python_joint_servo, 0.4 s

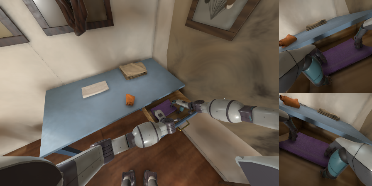R joints 62 60 -104 80 -17 10 101, 595 -364 699, -1 24 -97, 87 48 11, 59, tips 21 20 153, 30 96 155, 6 102 155. L joints 28 3 -72 86 -24 -87 104, 502 -194 702, 20 -12 -97, -86 -49 -12, 58, tips 21 -20 153, 30 -96 155, 6 -100 154. Torso joints 568. Base. Head 0 50. Camera 105 0 1544, 64 0 -77, 0 -100 0
right.servo_j([1.090, 1.040, -1.819, 1.401, -0.301, 0.172, 1.758])
right.gripper.move(0.059)
right.move_thumb(0.021, 0.020, 0.153)
right.move_index(0.030, 0.096, 0.155)
right.move_middle(0.006, 0.102, 0.155)
left.servo_j([0.490, 0.059, -1.256, 1.498, -0.417, -1.525, 1.824])
left.gripper.move(0.058)
left.move_thumb(0.021, -0.020, 0.153)
left.move_index(0.030, -0.096, 0.155)
left.move_middle(0.006, -0.100, 0.154)
torso.move(0.568)
base.move(0.000, 0.000, 0.000)
head.move(-0.001, 0.873)

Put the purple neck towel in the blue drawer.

right.servo_j([0.875, 1.051, -1.537, 1.381, -0.253, 0.217, 1.585])
right.gripper.move(0.050)
right.move_thumb(0.021, 0.024, 0.153)
right.move_index(0.030, 0.092, 0.155)
right.move_middle(0.006, 0.094, 0.154)
left.servo_j([0.491, 0.053, -1.293, 1.475, -0.504, -1.538, 1.852])
left.gripper.move(0.049)
left.move_thumb(0.022, -0.024, 0.153)
left.move_index(0.030, -0.092, 0.155)
left.move_middle(0.006, -0.093, 0.154)
head.move(0.000, 0.873)
